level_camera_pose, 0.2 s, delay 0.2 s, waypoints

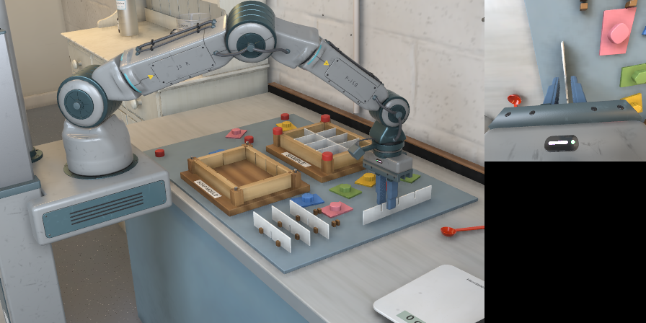R 293 694 1350, 1 100 0, -54 0 84, 21. Base. Camera 742, -2 39 92, 100 5 0
R573674588501600500446500584021 B500500500

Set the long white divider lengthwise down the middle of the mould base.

R573677588501600500446501584021
